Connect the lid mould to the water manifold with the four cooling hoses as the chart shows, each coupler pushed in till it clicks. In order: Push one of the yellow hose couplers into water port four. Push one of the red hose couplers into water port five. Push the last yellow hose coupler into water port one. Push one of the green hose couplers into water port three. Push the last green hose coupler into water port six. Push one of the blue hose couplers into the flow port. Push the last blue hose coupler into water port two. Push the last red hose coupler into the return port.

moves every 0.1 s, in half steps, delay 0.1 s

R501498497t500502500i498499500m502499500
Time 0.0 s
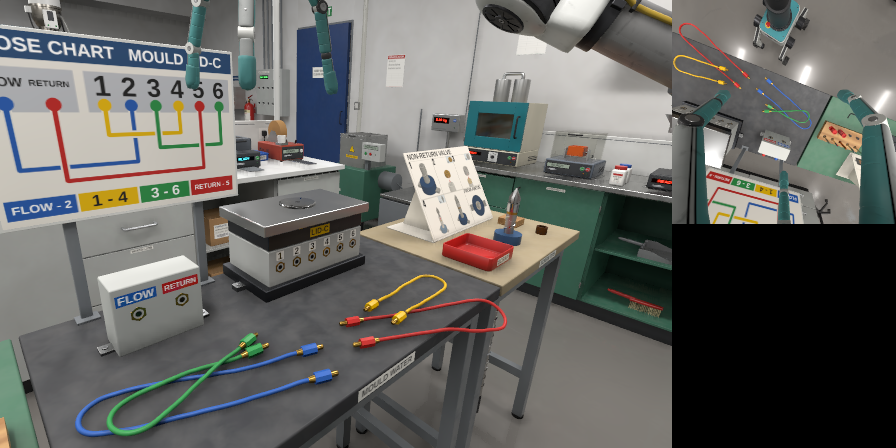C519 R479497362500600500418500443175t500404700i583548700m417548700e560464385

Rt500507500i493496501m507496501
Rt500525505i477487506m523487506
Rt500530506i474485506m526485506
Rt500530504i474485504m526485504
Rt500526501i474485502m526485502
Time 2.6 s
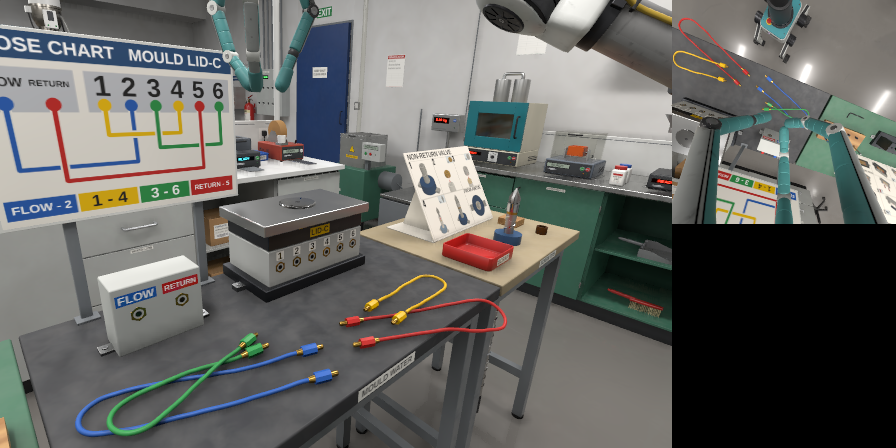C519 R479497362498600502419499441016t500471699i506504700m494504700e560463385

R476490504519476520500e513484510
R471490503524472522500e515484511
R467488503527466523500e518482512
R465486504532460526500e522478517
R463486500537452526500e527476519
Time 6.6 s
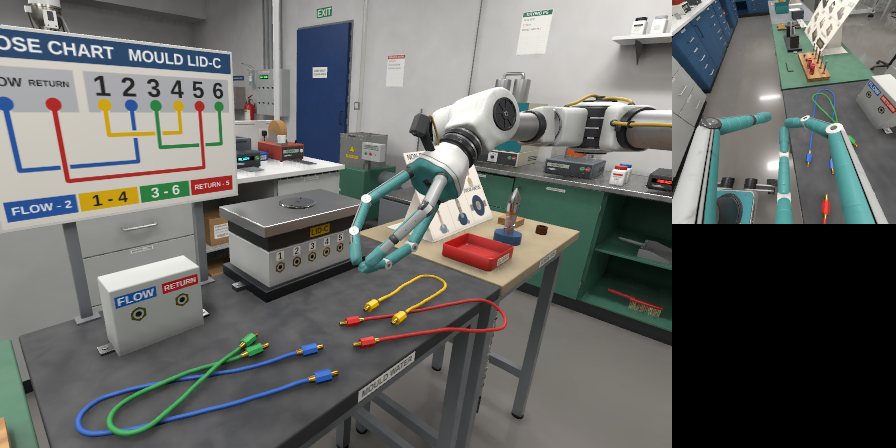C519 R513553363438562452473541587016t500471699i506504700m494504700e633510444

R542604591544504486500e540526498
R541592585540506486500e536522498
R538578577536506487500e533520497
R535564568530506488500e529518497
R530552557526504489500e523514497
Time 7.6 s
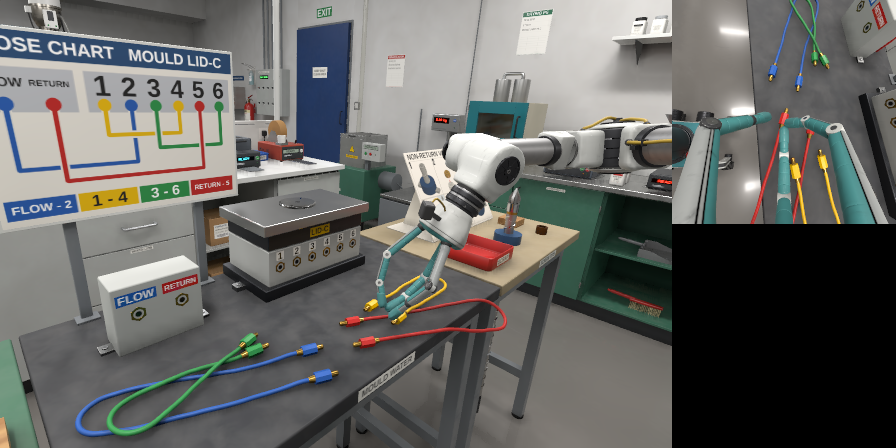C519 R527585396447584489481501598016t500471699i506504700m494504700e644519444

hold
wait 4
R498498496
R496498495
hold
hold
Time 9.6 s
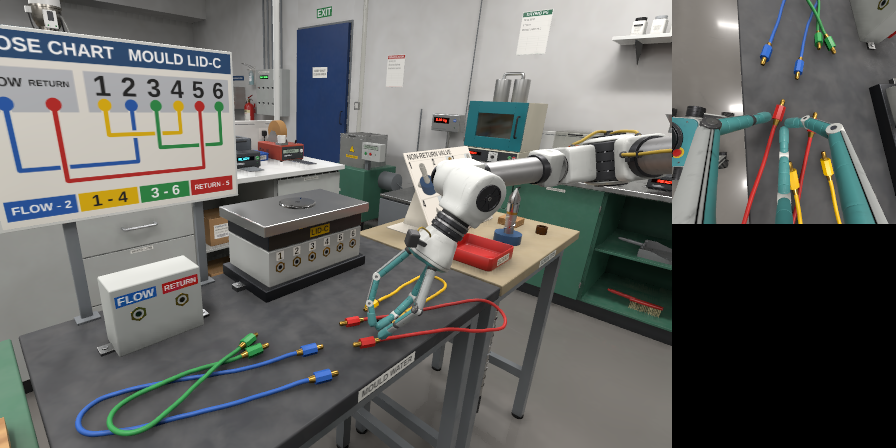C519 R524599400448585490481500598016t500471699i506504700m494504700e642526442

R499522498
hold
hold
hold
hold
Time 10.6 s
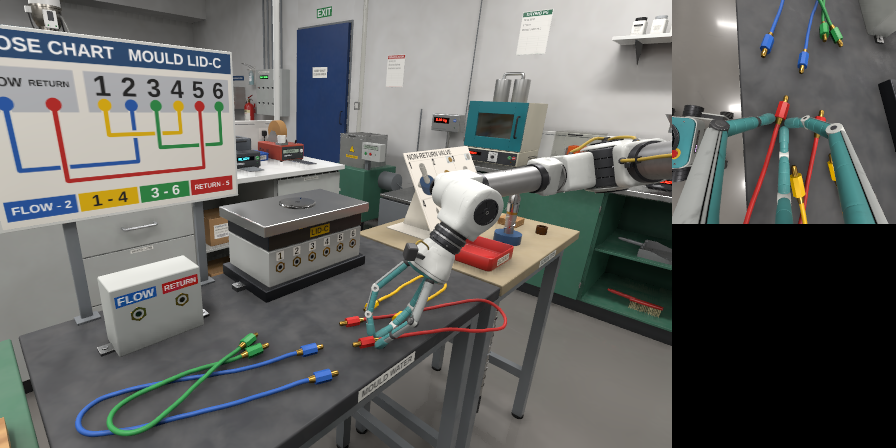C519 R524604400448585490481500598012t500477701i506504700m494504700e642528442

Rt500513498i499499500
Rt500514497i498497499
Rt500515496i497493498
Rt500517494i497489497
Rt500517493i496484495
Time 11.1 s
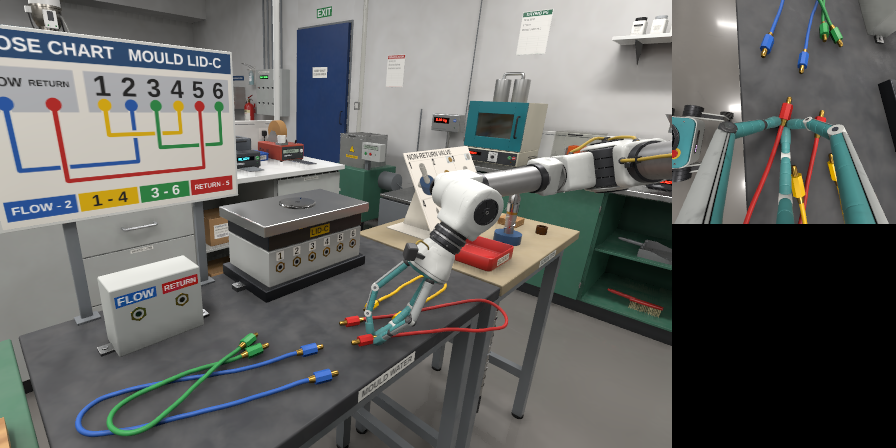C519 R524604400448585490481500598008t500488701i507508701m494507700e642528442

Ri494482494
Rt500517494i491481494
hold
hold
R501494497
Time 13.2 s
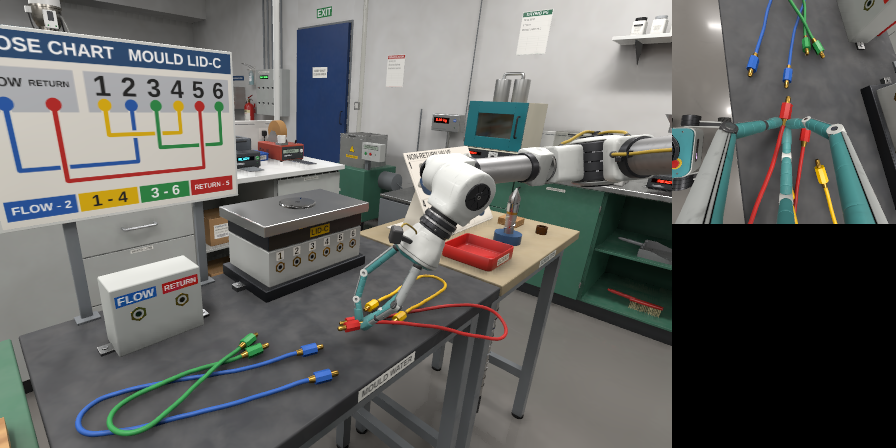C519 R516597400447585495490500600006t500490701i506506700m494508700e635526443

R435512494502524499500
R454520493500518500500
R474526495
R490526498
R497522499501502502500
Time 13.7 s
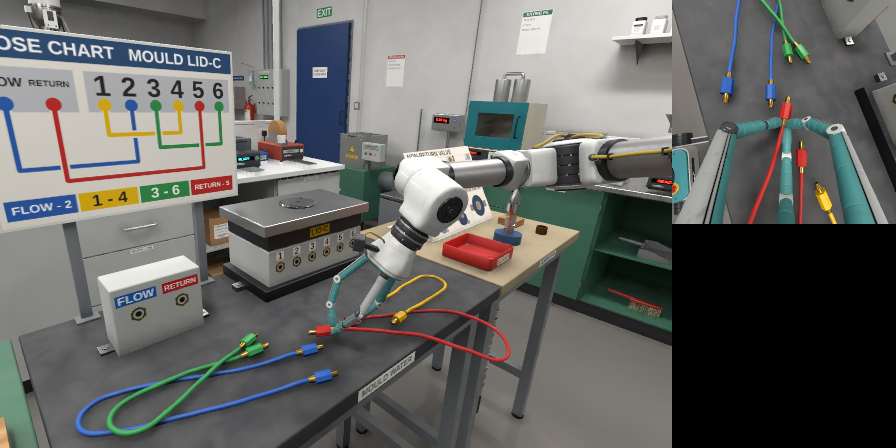C519 R505600400448585502504500600006t500490701i506506700m494508700e621528440

R499514498
hold
hold
hold
hold
Rt500494498i499495499
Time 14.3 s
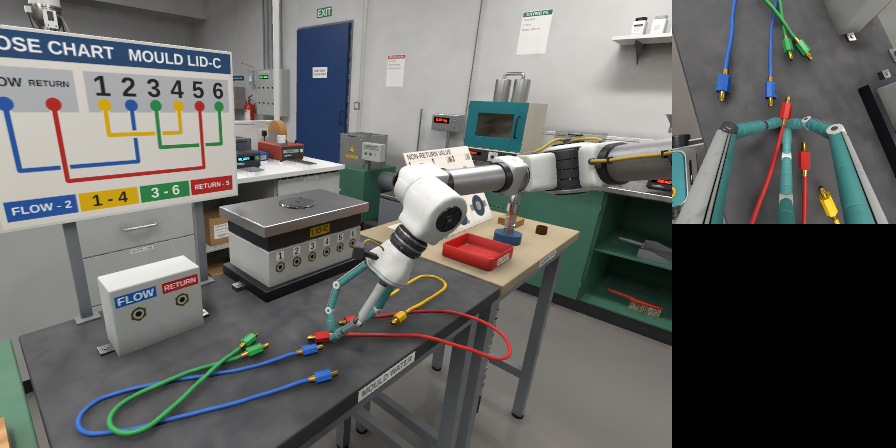C519 R505603400447585503505500600006t500490701i506506700m494508700e621530440

Rt500495498i499492499
Rt500495498i499491498
Rt500494498
Rt500493498i498497498
Rt500491499i498502499
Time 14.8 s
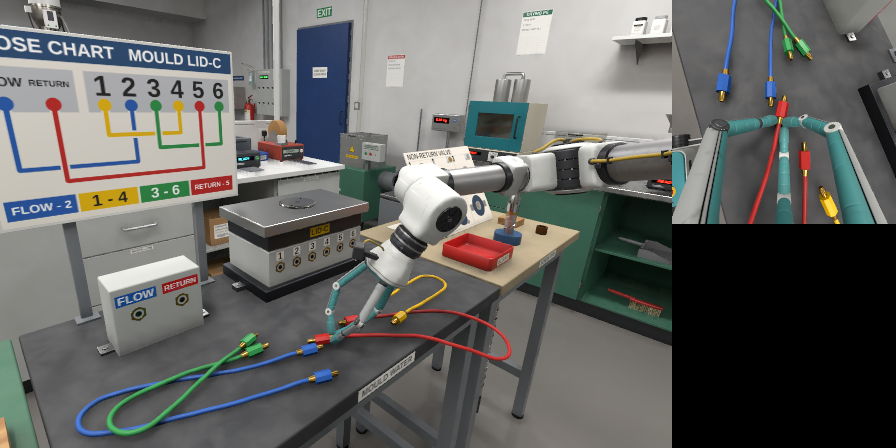C519 R505603400447585503505500600009t500481699i506499699m494504699e621530440

Rt500487502i500506501
Rt500493502i501505502
Rt500499501
Rt500503500
hold
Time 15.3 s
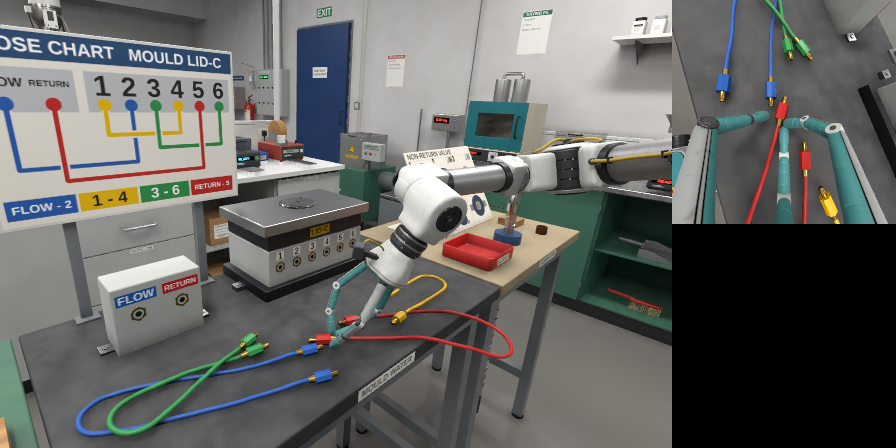C519 R505603400447585503505500600017t500468699i506503700m494504699e621530440

hold
Rt500501500
hold
hold
hold
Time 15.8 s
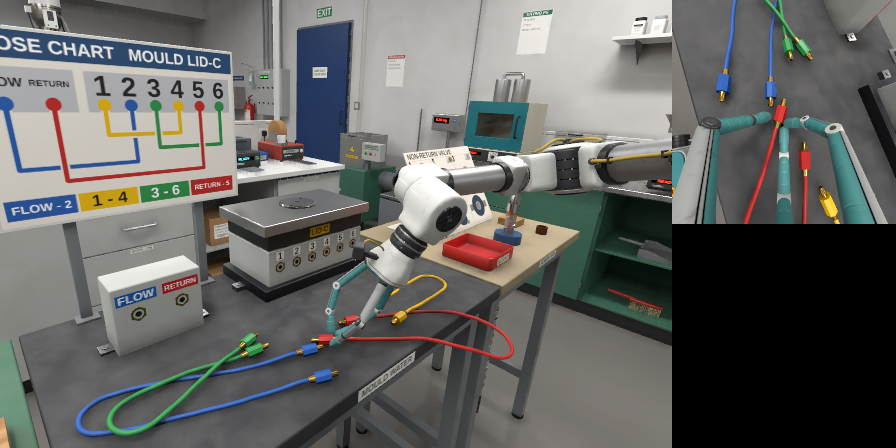C519 R505603400447585503505500600016t500471699i506503700m494504699e621530440

hold
hold
R501492497
R502484499
R505472507500494500500
R512464519500486500500
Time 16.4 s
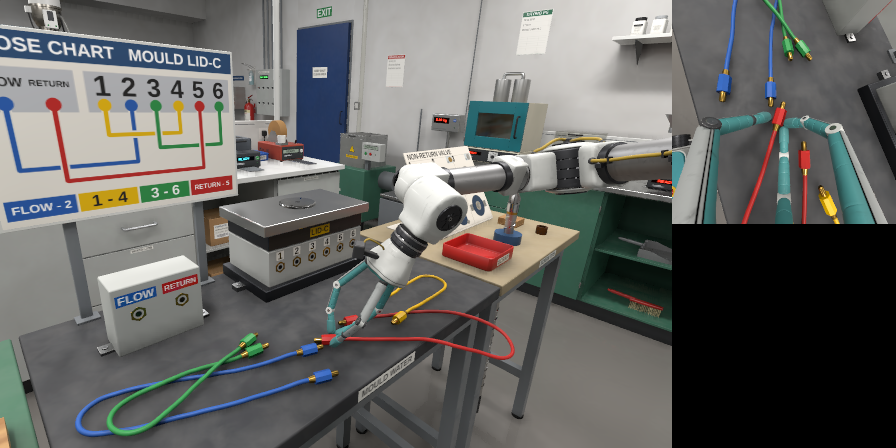C519 R505602400447585503505500600016t500471699i506503700m494504699e621529440

R523458540499476498500
R535456559499464498500
R547458582500450500500
R556462600500440500500
R561468611501434502500
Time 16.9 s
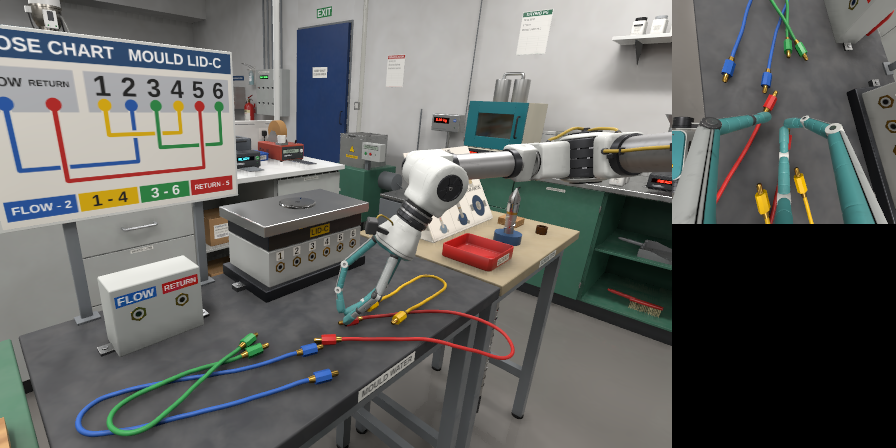C519 R511594409449585492485500599016t500471699i506503700m494504699e631524443

R561476611498432501500
R554488599498438501500
R544502581498448501500
R533512558501462502500
R522520537503472501500
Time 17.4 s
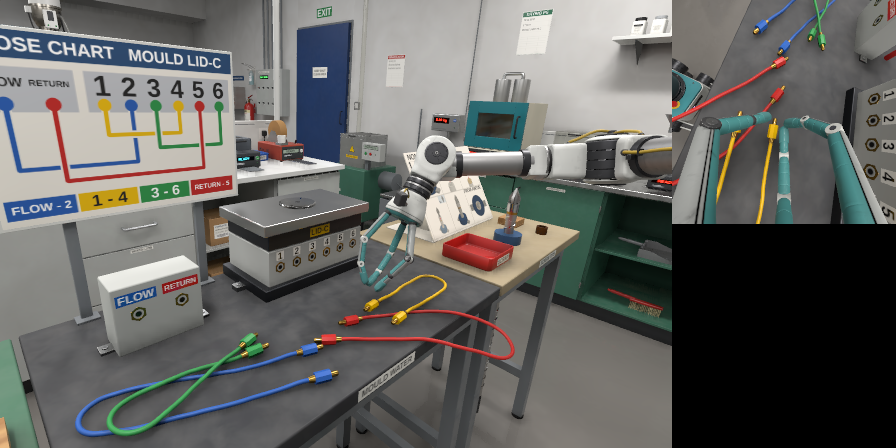C519 R523591430457585470444501583016t500471699i506503700m494504699e643525443

R512522519
R505520507
R502512499
hold
R500500496500500500500
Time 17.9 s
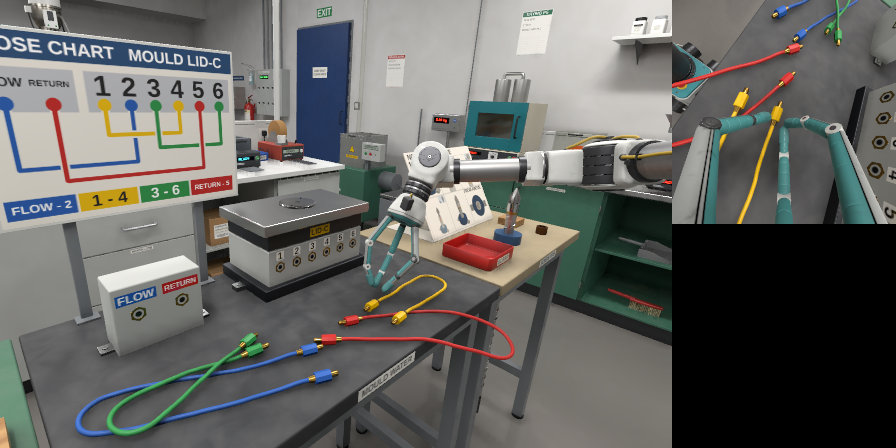C519 R526595435461585465434500575016t500471699i506503700m494504699e642528442

R499500498
hold
R499498498
R500500496
R500508496500502500500
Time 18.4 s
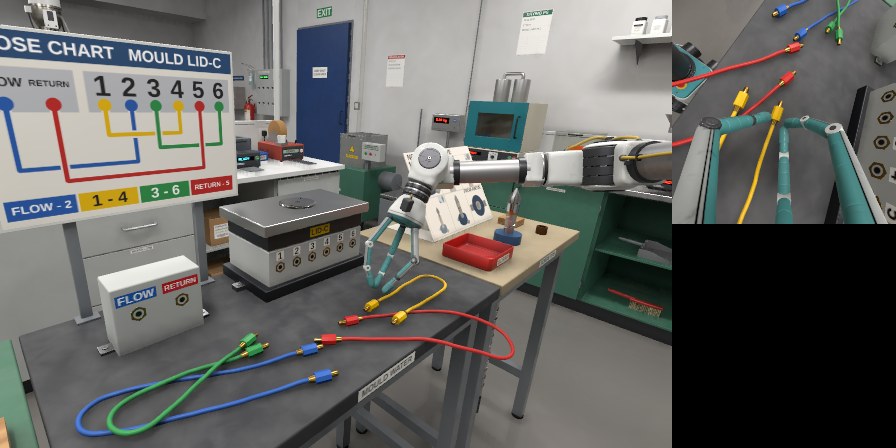C519 R526595435461585465434500575016t500471699i506503700m494504699e642528442

R500518496
R500528496
R501532497500502500500
R501532497
R501526497
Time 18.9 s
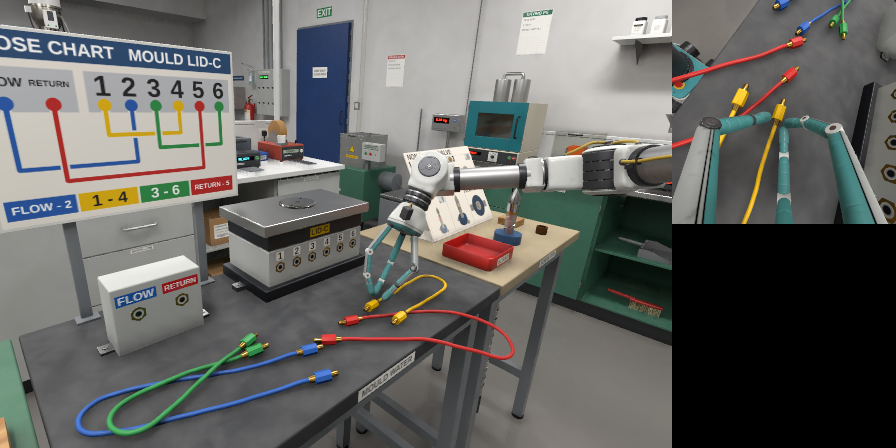C519 R527600435460585465435500576016t500471699i506503700m494504699e642530441

R500520496
R498512496
hold
hold
hold
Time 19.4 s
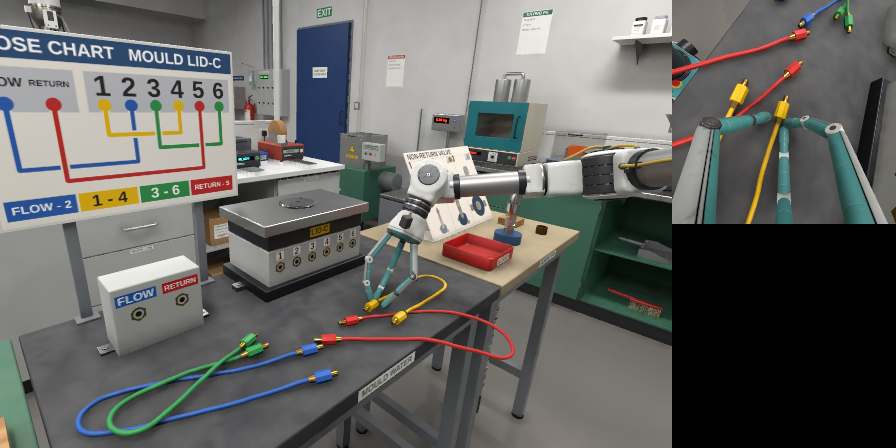C519 R527604435460585465435500576015t500471699i506503700m494503699e642532441

Rt500509501m502499500
Rt500506502
Rt500507502
Rt500509500m501500500
Rt500511499m500501500
Rt500512498m500500499
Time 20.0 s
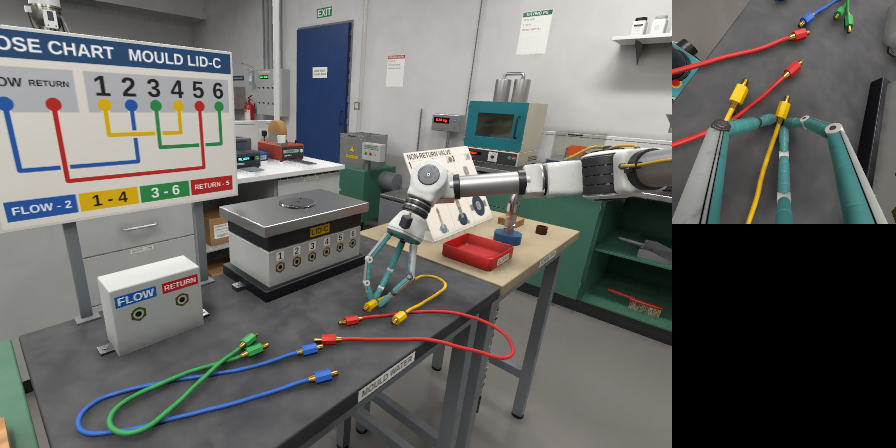C519 R527604435460585465435500576008t500481701i506503700m495503700e642532441

Rt500513498m500499500
Rt500514497i500497499
Rt500515495i500494498
Rt500517494i500490498m500494500
Rt500517494i500487497m500492499
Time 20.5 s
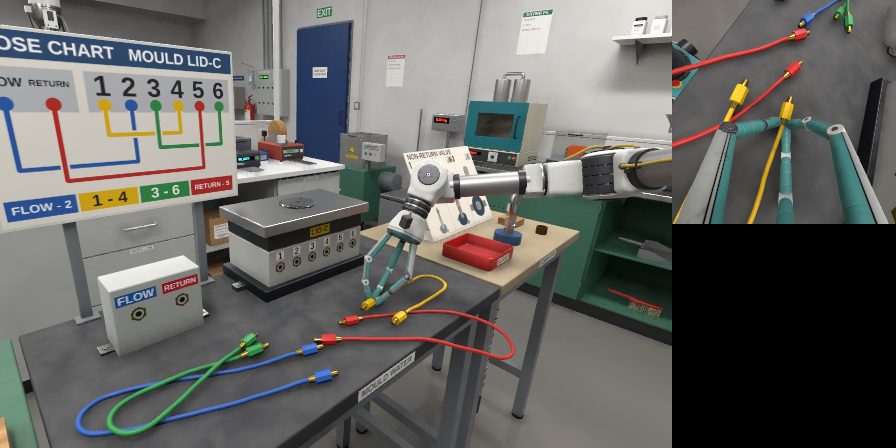C519 R527604435460585465435500576007t500489701i506507700m495507700e642532441

Rt500517494i499485497m500493499
Ri497484497m499491499
hold
hold
R501494497
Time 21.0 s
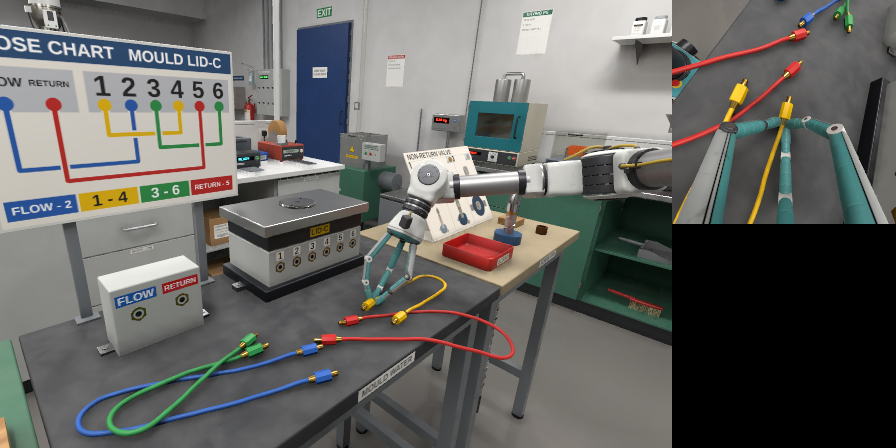C519 R527604435460585466435500576005t500489701i506505700m495506700e642532441

R501488497
R499472498
R498454496
R498438496
R498428496
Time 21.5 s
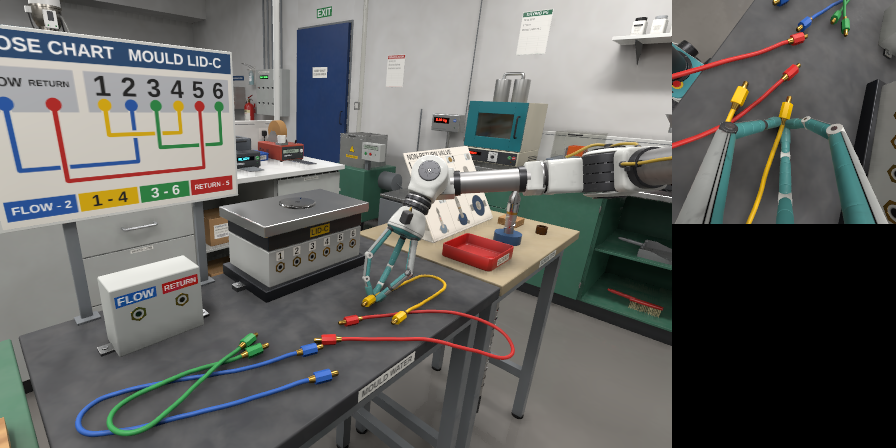C519 R527602435460585465435500576005t500489701i506505700m495506700e643531441

R499434498e503466507
R499448498
R501468497
hold
hold
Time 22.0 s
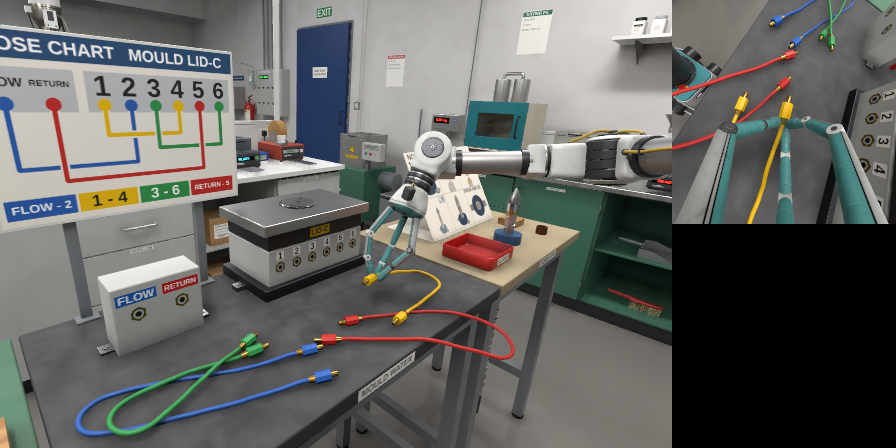C519 R527589435460585466435500576005t500489701i506505700m495506700e643525443

hold
R498498496
hold
R498498496500504500500
R497498499500508500500
R496498502502518499500
R494498502502530499500
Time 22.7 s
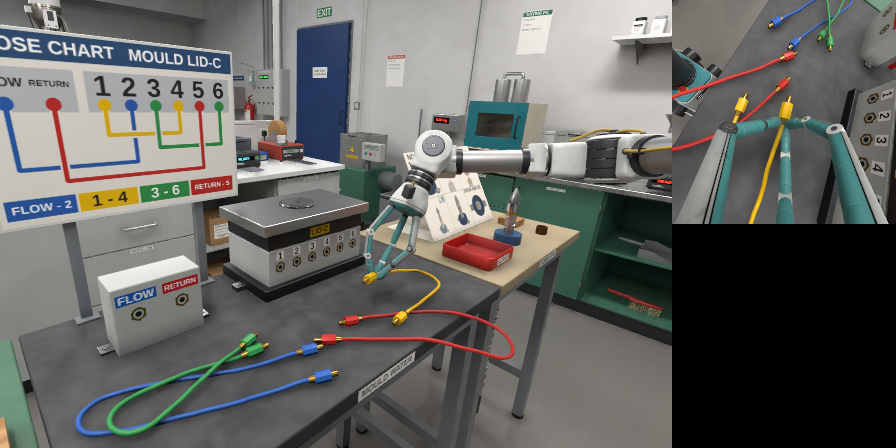C519 R526588435459585466436500577005t500489701i506505700m495506700e643525443

R491496504502544499500
R490496506502558499500
R486496508502566499500
R483498507502570499500
R483498507501572497500
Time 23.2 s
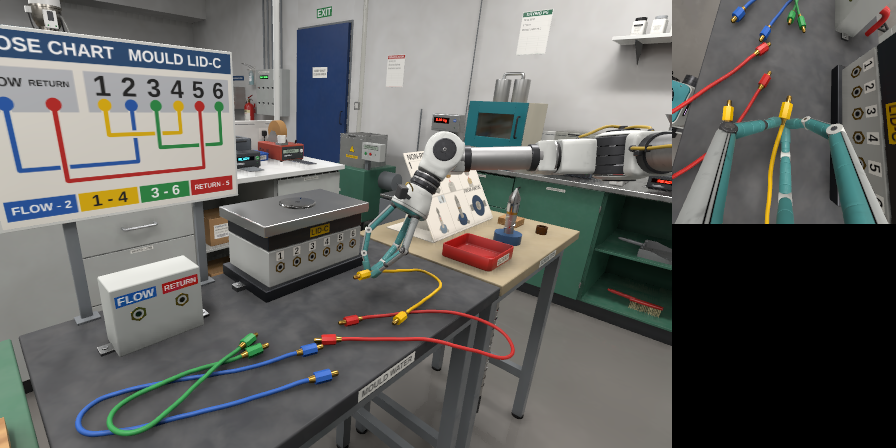C519 R525588437452585479460500592005t500489701i506505700m495506700e648522443

R482496509501572497500
R482498508499572498500
R480498508500574500500
R480498508499574498500
R478496509501574497500
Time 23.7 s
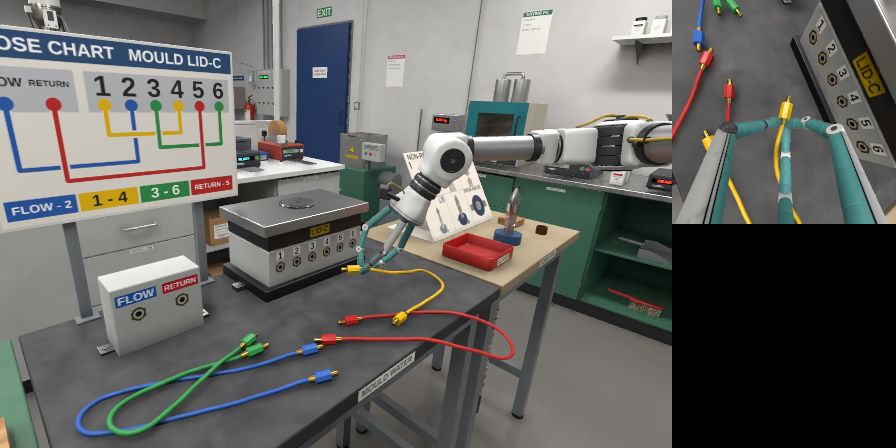C519 R520589442450586509516500599005t500489701i506505700m495506700e644517444

R478496509501574497500
R478498509501574497500e419488499
R477496512502572499500
R476496514501566497500
R474496515502556499500
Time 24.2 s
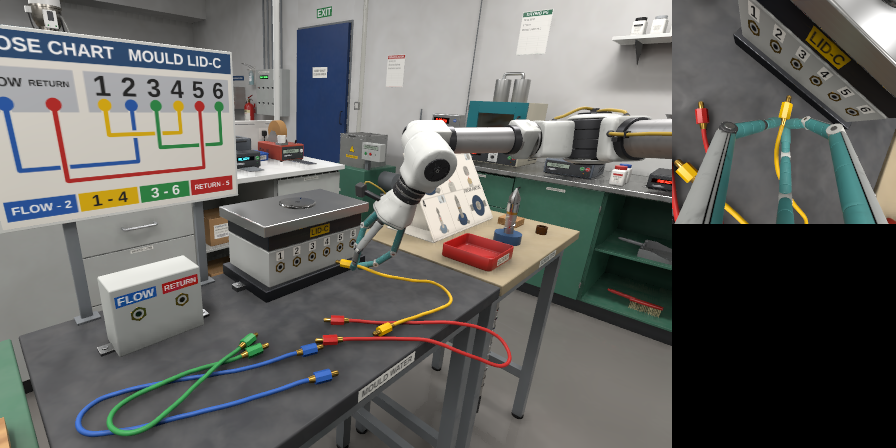C519 R517589446462587533564499577005t500489701i506505700m495506700e629515444

R475496517500544500500
R480498515500532500500
R486498512
R490498506
hold
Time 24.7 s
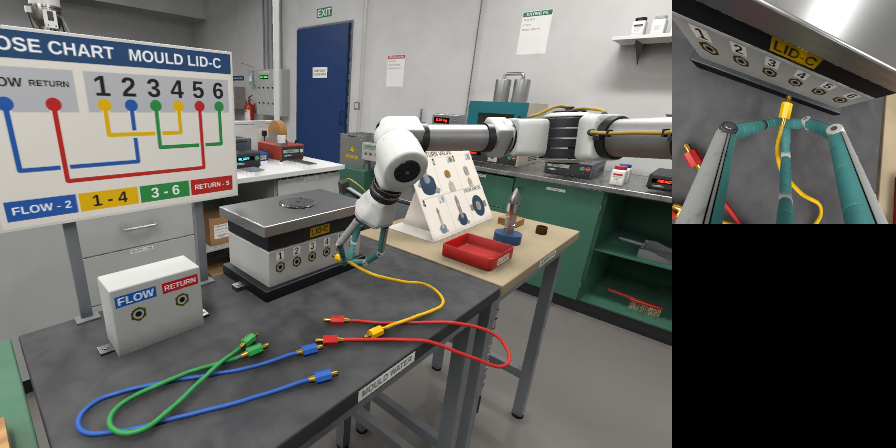C519 R513589450475587542585499553005t500489701i506505700m495506700e616515442

R497498499502502499500
hold
hold
R499496498500500500500
hold
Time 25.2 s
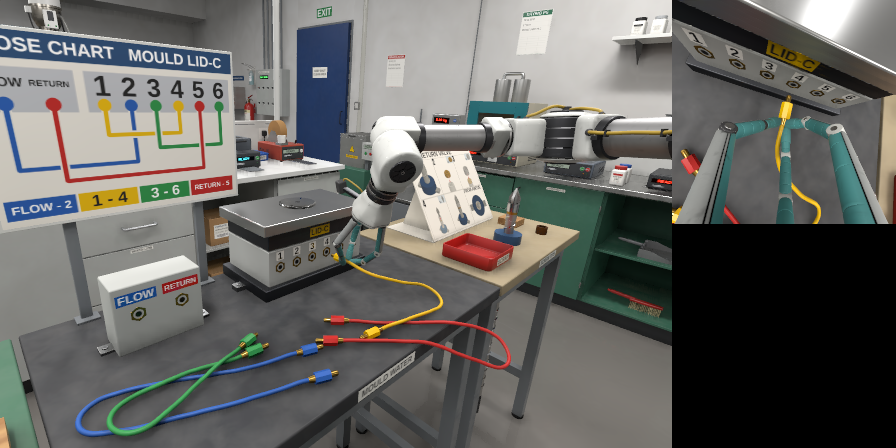C519 R512589451476587543585498552005t500489701i506505700m495506700e615515441

R496496500
R493498503500502500500
R489498509498504501500
R486498512
R485498515
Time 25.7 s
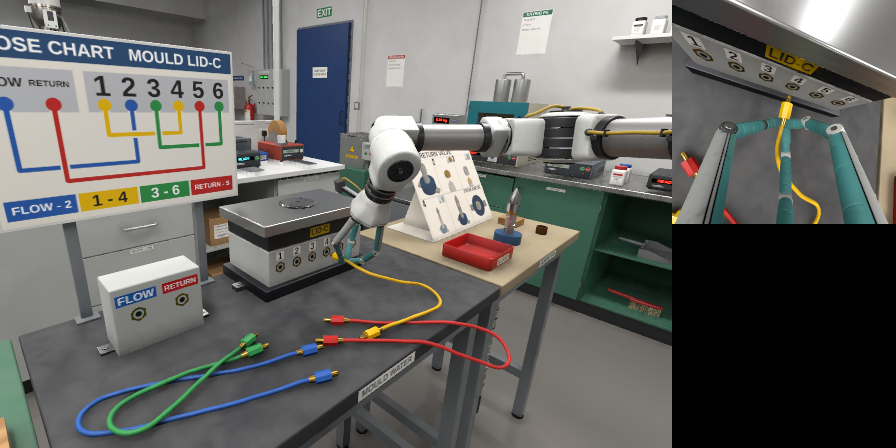C519 R511589452476587543586498551005t500489701i506505700m495506700e615515441

R486498512500502500500
R488496512
R487496510
R489496509
R492498506
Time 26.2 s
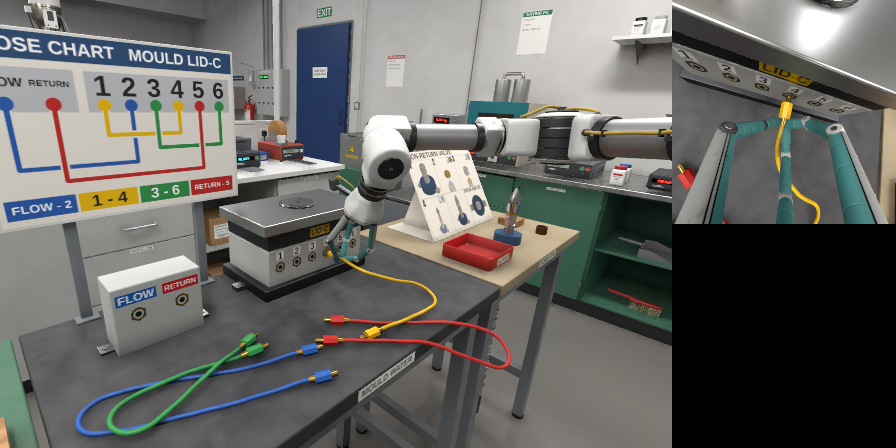C519 R508589455476587543586499550005t500489701i506505700m495506700e612515440

Rt500509497i500496500m499497500
Rt500513495i501495499
Rt500515494i501492499
R496496502t500517494i501488498
Rt500517494i501486498
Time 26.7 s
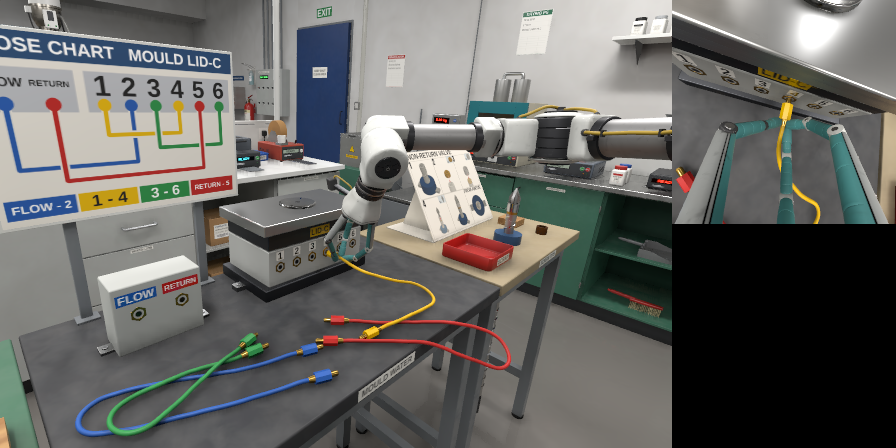C519 R507589456477587542587499550007t500490701i505507700m495508700e612515440

Ri499485497m500494499
hold
R494496502
R492496506
R489496509
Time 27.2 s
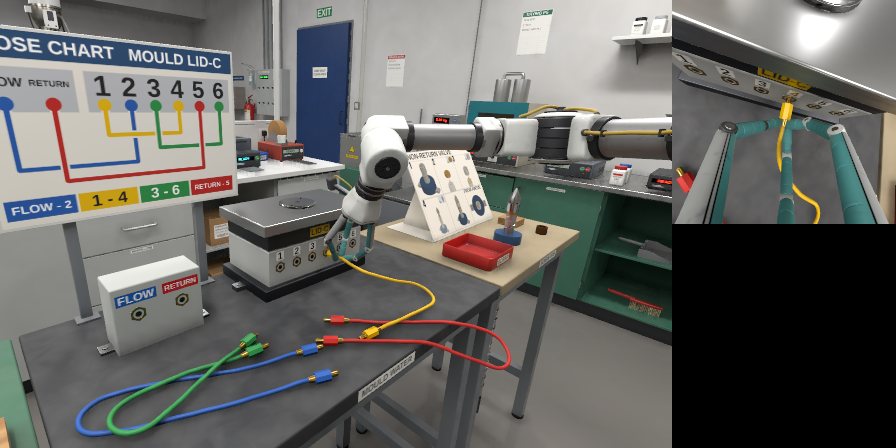C519 R507589456477587542587499550006t500490701i505507700m495509700e611515440

R485494515
R485494517
R482492520
R482492525t500506498i501492500
R480492525t500507498i502488500
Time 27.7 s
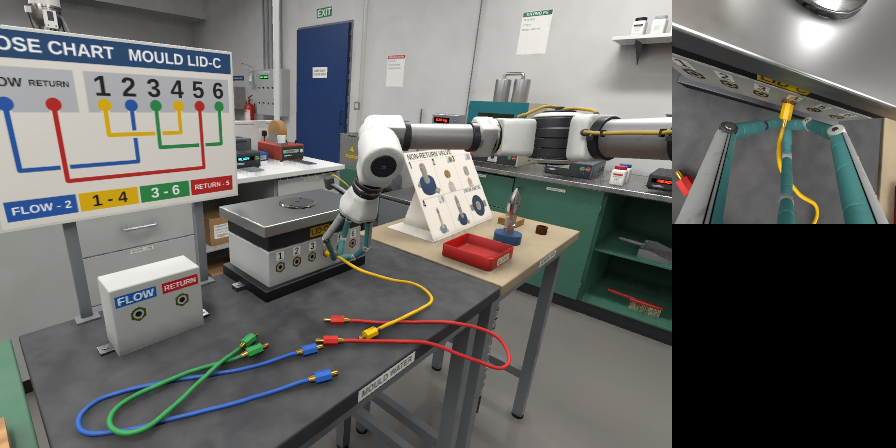C519 R506589457477588542586499550006t500491700i505508700m495509700e610515440

R483492522i501487499
hold
Ri501486498
R489494515t500506498
R494496511
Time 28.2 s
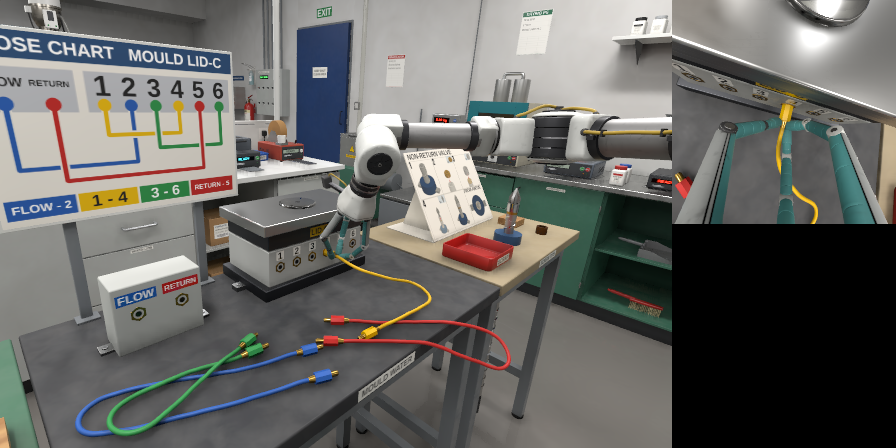C519 R505589458477588541586498551007t500490701i503508700m493509700e609515439

R499498503
R503498497
R503498492
R504498490i503495499
Rt500507498i503493499
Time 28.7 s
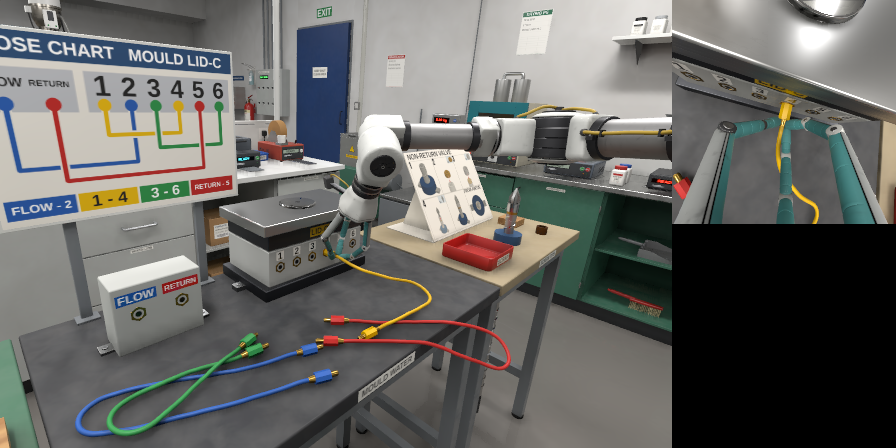C519 R506589458477587542586499550006t500488701i505506700m494507700e610515440

Ri503491498
Ri502488498
Ri501486498
Rt500507498i499486498
Rt500497499i499498500
Rt500495498i498498500
Rt500495498i497497500
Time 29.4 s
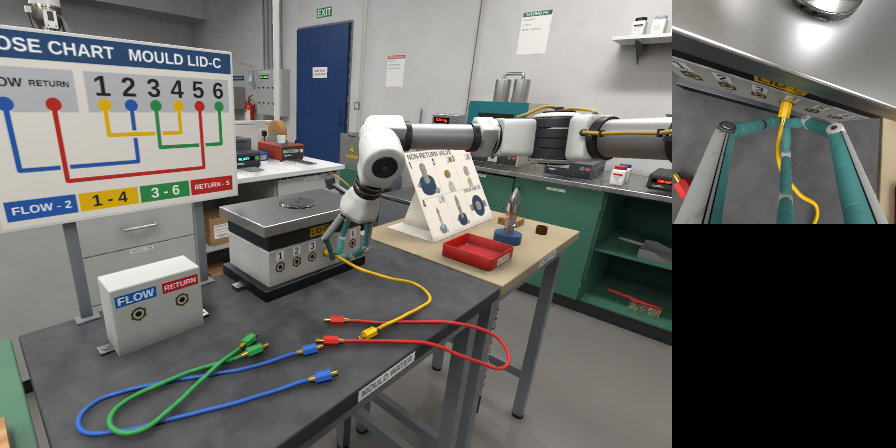C519 R506589458476587543587499550006t500487701i506504700m495507700e611515440

Rt500493498i496496499
Rt500489501i496495499
Rt500486502i495495498
Ri495495497
Ri495495496
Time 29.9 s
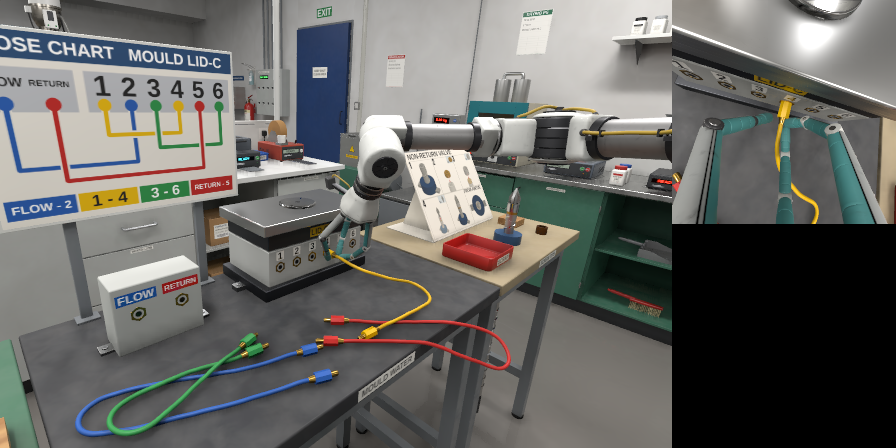C519 R506589458476587543587499550015t500471700i506503700m495505700e611515440

Rt500499500i496496496
hold
Ri497497498
Ri497498500
Ri497498501
Ri497499502
hold
R500496494
R499490492i498498498
R500480489500498500500i499498497
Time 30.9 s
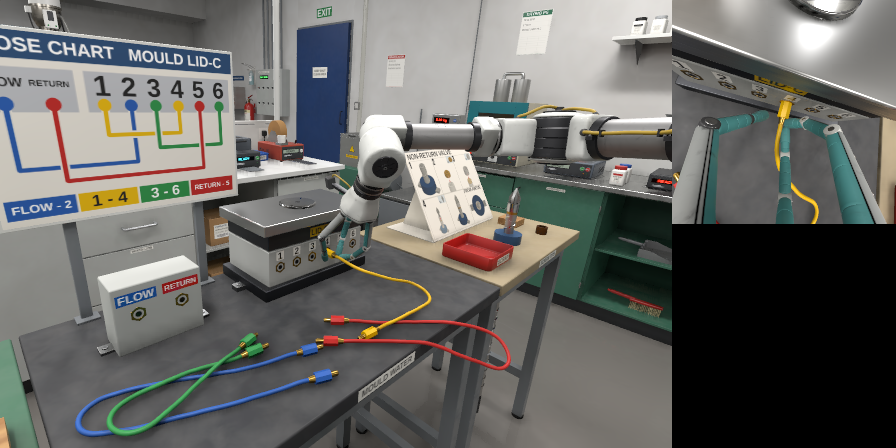C519 R506589458476587543587499550019t500467701i505504701m495505700e611515440

R502470480500492500500i502500498
R505464465501482502500t500501500i502500498
R510464446501470502500t500502499i501501500
R514470429501456502500t500503499i499500501
R518480413501440502500t500503499
